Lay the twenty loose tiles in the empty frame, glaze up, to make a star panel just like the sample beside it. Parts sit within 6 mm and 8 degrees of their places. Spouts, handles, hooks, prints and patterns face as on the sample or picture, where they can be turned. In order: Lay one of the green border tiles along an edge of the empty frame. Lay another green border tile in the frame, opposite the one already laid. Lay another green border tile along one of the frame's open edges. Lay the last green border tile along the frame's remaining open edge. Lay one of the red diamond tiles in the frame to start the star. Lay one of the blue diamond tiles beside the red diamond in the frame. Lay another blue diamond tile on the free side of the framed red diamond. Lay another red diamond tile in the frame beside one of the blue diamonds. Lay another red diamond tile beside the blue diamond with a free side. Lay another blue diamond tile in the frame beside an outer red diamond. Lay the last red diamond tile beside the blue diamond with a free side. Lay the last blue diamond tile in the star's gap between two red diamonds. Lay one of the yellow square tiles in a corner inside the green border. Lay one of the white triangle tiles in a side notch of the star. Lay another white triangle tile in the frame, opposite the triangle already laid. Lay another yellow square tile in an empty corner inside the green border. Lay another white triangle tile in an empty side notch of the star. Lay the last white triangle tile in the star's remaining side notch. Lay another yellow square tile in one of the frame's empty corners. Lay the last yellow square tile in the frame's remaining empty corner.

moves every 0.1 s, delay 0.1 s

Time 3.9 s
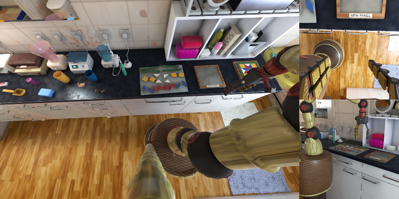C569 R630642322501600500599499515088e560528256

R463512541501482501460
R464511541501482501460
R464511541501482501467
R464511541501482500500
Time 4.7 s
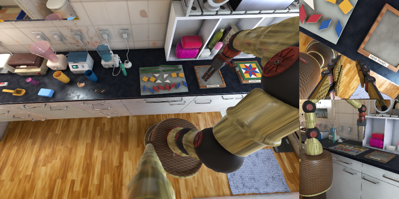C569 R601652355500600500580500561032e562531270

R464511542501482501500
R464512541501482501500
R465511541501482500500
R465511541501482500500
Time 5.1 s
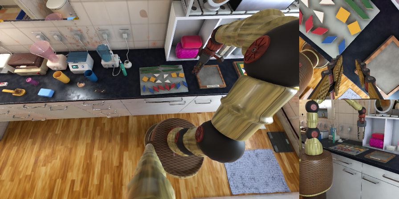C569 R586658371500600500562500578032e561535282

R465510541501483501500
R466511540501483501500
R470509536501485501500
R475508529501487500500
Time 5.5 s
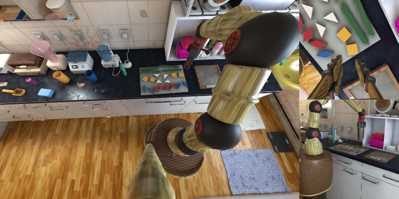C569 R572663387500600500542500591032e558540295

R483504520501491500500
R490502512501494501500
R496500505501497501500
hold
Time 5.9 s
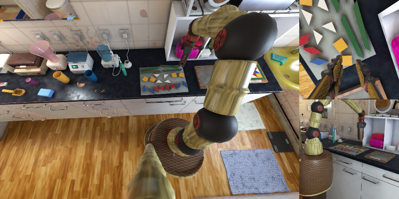C569 R566665395500600500531500595032e556544302

hold
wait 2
R501498499
R502497498
hold
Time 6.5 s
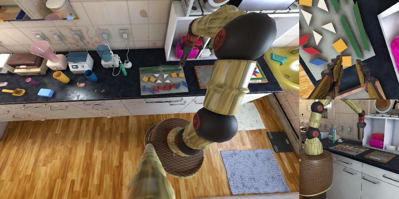C569 R566665395500600500531500595032e556544303

hold
hold
R500499500
R497504503500498500500
R492512508500496500500
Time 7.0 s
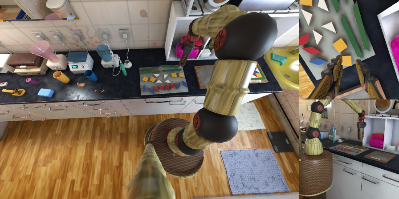C569 R566665395500600500531500595032e556544303

R485524516500493500500
R479533524500490500500
R474539529501488500500
R474539529501488501500
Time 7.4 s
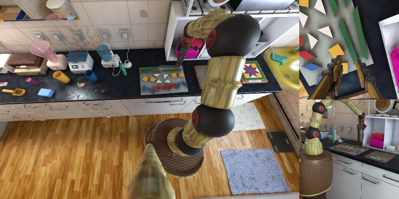C569 R560673401500600500522500598032e554550311

R477535524501490501500
R482527520501492500500
R488517512501494500500
R494508507
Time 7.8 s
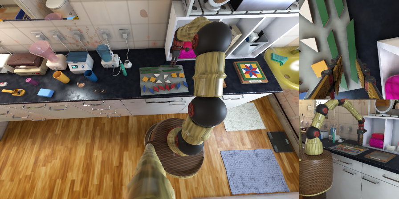C570 R551688411500600499508501600032e550561322

R498502502501498501500
hold
hold
R501499499
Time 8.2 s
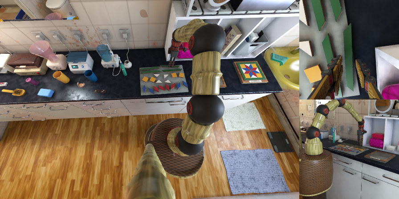C569 R549691413500600500504500600032e550563325

R501499499
R501501499
R501503498
R501507498
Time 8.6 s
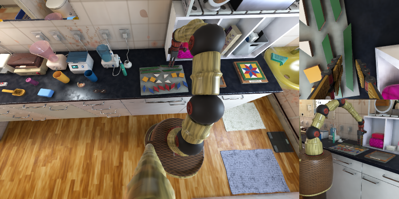C569 R549691414500600500504500600032e550564325

R501508498
R501508499
R501505499
hold
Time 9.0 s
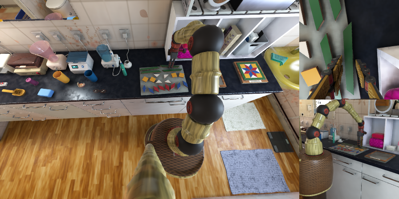C569 R549695413500600500504500600032e550565326

hold
R501498498501500500484
hold
hold
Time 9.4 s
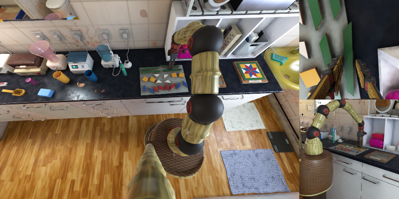C569 R549696413500600500504500600032e550565326

hold
hold
hold
hold
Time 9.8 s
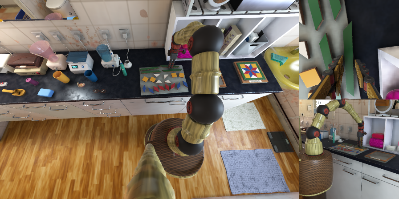C569 R549696413500600501504499600025e550565326

hold
hold
hold
R501493499
R502488499500501500500
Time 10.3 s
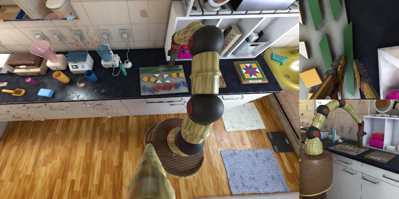C569 R549696413500600501504499600020e550565326

R508482498500503500500
R517480495500506500500
R532481492500511500500
R544486489500516500500
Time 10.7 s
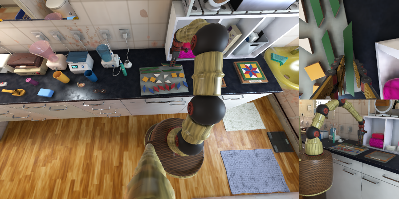C570 R553690412500600501510499600020e551562323

R553491487500519500500
R557494486500520500500
R558496486500521500500
R558497487500521500500
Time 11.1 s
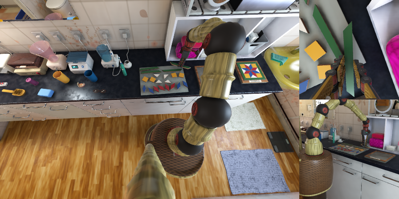C569 R574687408499600501535499594020e560559320

R558498487500521499500
R558498486500521499500
R558498486500521499500
R557498486500521500500
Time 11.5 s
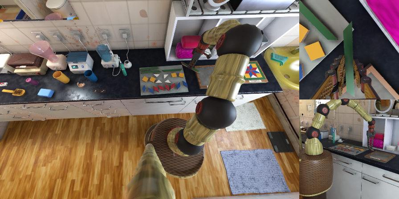C569 R597687403499600501561499579020e570559318

R557498486500521500500
R557499486500521499500
R557499486500521499500
R557499487500521499500
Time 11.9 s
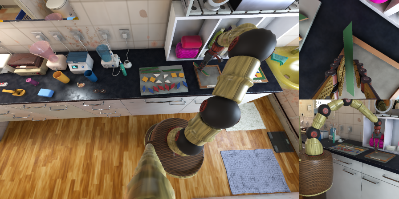C569 R620687398499600501582500558020e581561316

R557500486500521499500
R556501487500521499500
R554502486500521499500
R552502487500520499500
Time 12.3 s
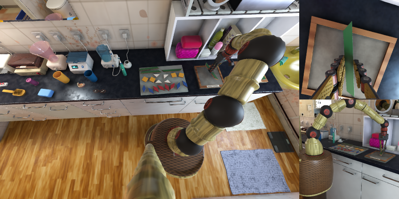C569 R643688394499600501595500532020e592566315

R545501489500517499500
R535501491500513500500
R522500494500509499500
R512499496500505499500
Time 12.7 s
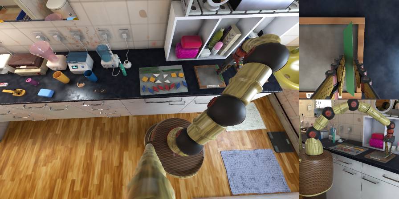C569 R660690390499600501600501510020e602572314

R504498498
hold
hold
hold
hold
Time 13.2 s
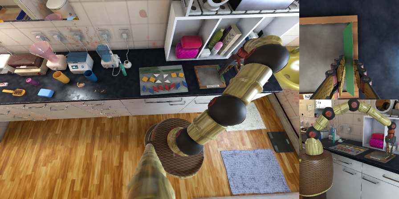C569 R662690389500600501600500507020e604573314

R497497499
hold
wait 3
R499499498
R499500497
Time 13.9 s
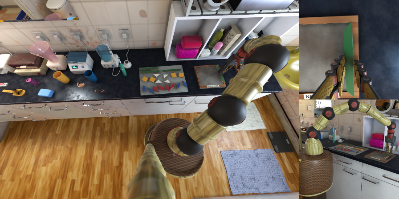C569 R662690389500600501600500507020e604573314

R498502497
R498503498
R498504499
R499504499
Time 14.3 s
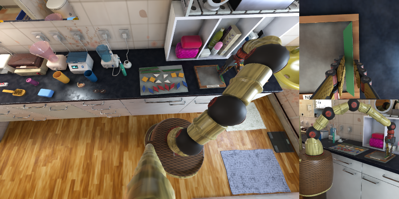C569 R662691389500600501600500507020e604573314

R500503499
R500503499
R500502499
hold
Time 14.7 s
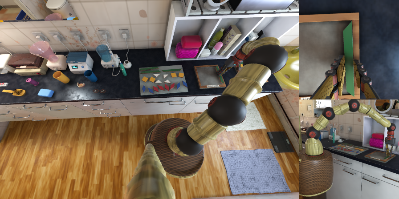C569 R662694389500600501600500507020e604574315

hold
hold
R498498499500500500510
R498498499500500500504
R499498499
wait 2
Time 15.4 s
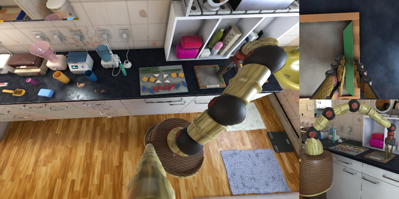C569 R662695389500600501600500507021e604574315

hold
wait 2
R498495499
R497491499500500500504
R491486499500498500500
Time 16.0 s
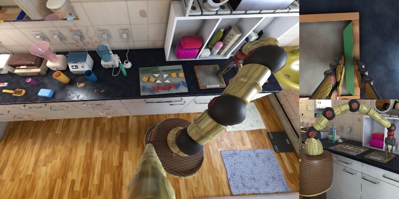C569 R662694389500600501600500507025e604574315

R483485500500495500500
R469486501500491500500
R456490501500488500500
R446493502500486500500
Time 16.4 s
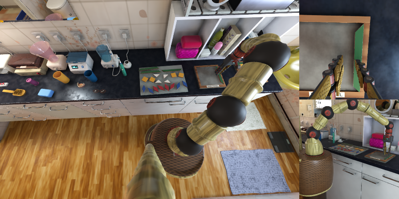C569 R653689389500600501599500516029e600570314

R443495503500484500500
R442497503500484501500
R442498503500484501500
R442498502500484501500
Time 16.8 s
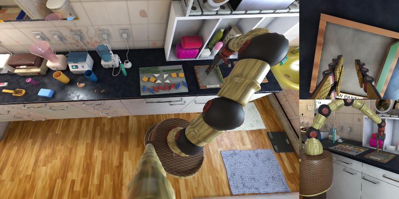C569 R632688391500600501593499536029e589562312

R441498502500483500500
R441498502500483500500
R441498502500484501500
R442498502500484501500
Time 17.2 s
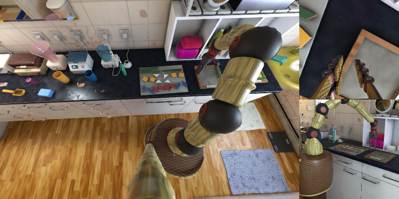C569 R608688392501600501582499557029e578557312

R443498503500484501500
R442499503500483501500
R442499503500483501500
R442499502500484501500
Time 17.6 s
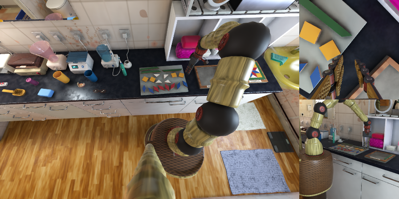C569 R585688393500600501567499574029e567554311

R442498502500484501500
R443497503500484501500
R443498503500484501500
R443499503500484501500
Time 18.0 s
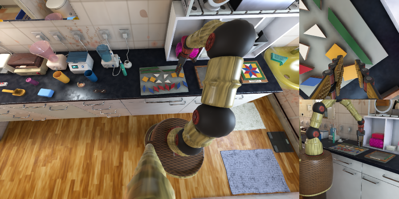C569 R562688394500600501549500587029e557553311

R443499502500483501500
R444499502500483501500
R444500502500484501500
R444501503500484501500
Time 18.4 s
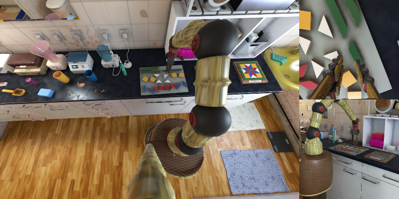C569 R539688395500600500527500596029e547553312

R444502503500484501500
R445502503500484501500
R448503502500485501500
R455503502501487501500
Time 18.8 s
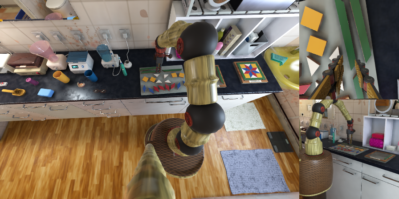C569 R517690396500600500505500600029e536556314

R464503501501489501500
R477501500501493501500
R488500500500496501500
R496500499
